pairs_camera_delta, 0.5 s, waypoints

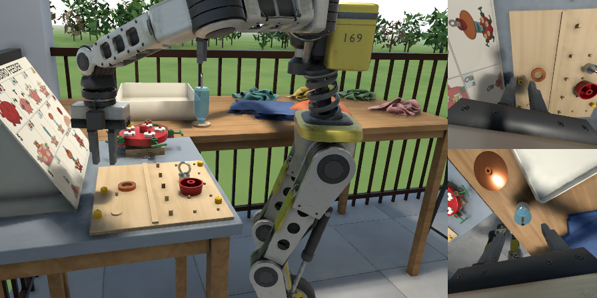R -79 -323 1296, -4 95 32, 10 -32 94, 76. L -260 20 789, -3 94 33, 100 3 2, 26. Base. Camera 1163, 3 -95 -32

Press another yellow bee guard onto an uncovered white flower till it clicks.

R: position x=+0 y=+0 z=+0 rotation rx=+0.0 ry=+0.0 rz=-0.1 | L: position x=+1 y=+40 z=-11 rotation rx=-0.2 ry=+0.0 rz=-0.1 | base forward=+0 left=+0 turn_left=+0.0
